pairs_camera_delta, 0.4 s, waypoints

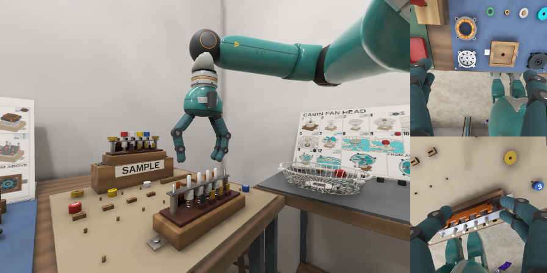R -8 41 348, -4 100 4, 90 2 45, 68, tips 0 -47 146, 12 38 147, -12 38 147. L -434 -112 -70, 0 100 2, 70 -2 72, 126, tips 0 75 145, 12 -74 147, -12 -74 147. Base. Head -46 1. Camera 158, 0 -100 -2

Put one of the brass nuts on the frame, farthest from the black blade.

R: position x=+9 y=+16 z=+35 rotation rx=-0.8 ry=+22.1 rz=+0.4 grip=-27 thumb thumb_x=+0 thumb_y=+17 thumb_z=+0 index index_x=+0 index_y=-13 index_z=+0 middle middle_x=+0 middle_y=-13 middle_z=+0 | L: position x=+0 y=+0 z=+0 | base forward=+0 left=+0 turn_left=+0.0 | head pan=+0.1 tilt=+0.1
